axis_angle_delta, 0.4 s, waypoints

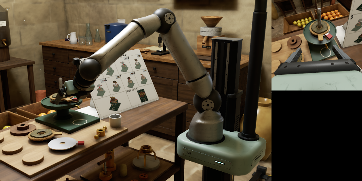R 423 -414 151, -19 -73 -66, -97 25 0, 110. Base. Camera 1259 577 548, -76 -59 -28, -62 79 -1

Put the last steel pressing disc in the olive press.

position: 12.0 10.1 -5.0; rotation: 0.93 -0.19 -0.32 5.0; gripper: 11.0
base: 0.0 0.0 0.0
